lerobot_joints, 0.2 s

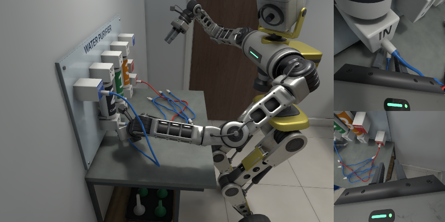R joints 27 74 7 123 -99 88 19, 430 -351 267, 65 16 -74, 24 -97 0, 28. L joints 56 21 -39 52 -99 63 -55, 650 123 31, 37 -66 -65, -88 -48 0, 29. Torso joints 352. Base. Camera 556 849 616, -9 -83 -55, -100 10 1
{"right_j1.pos": 27.5, "right_j2.pos": 74.3, "right_j3.pos": 7.4, "right_j4.pos": 122.8, "right_j5.pos": -98.5, "right_j6.pos": 88.0, "right_j7.pos": 19.3, "right_grip.pos": 26, "left_j1.pos": 55.5, "left_j2.pos": 21.1, "left_j3.pos": -38.9, "left_j4.pos": 52.3, "left_j5.pos": -98.7, "left_j6.pos": 62.6, "left_j7.pos": -55.2, "left_grip.pos": 26, "t1.pos": 351.6, "forward.pos": 0.0, "left.pos": 0.0, "turn_left.pos": 0.0}

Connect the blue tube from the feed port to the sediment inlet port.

{"right_j1.pos": 27.5, "right_j2.pos": 74.3, "right_j3.pos": 7.4, "right_j4.pos": 122.8, "right_j5.pos": -98.5, "right_j6.pos": 88.0, "right_j7.pos": 19.3, "right_grip.pos": 26, "left_j1.pos": 55.5, "left_j2.pos": 21.1, "left_j3.pos": -38.9, "left_j4.pos": 52.3, "left_j5.pos": -98.7, "left_j6.pos": 62.6, "left_j7.pos": -55.2, "left_grip.pos": 26, "t1.pos": 351.6, "forward.pos": 0.1, "left.pos": 0.0, "turn_left.pos": 0.0}
